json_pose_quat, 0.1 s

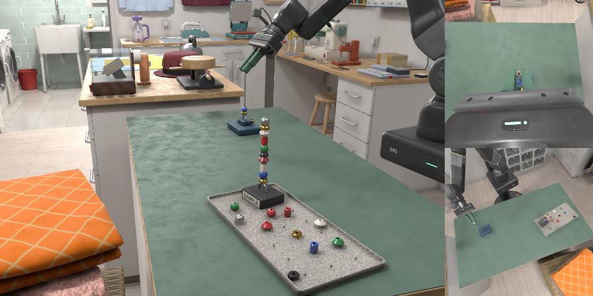R 482 -402 203, 70 -5 -72, -6 -100 0, 12. Base. Camera 1128 736 407, -42 -84 -34, -89 45 0
{"arm": {"position": [0.482, -0.402, 0.203], "rotation": [0.013, 0.926, -0.029, 0.376], "gripper": 0.012}, "base": [0.000, 0.000, 0.000]}

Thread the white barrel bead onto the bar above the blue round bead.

{"arm": {"position": [0.482, -0.402, 0.193], "rotation": [0.013, 0.926, -0.029, 0.377], "gripper": 0.000}}
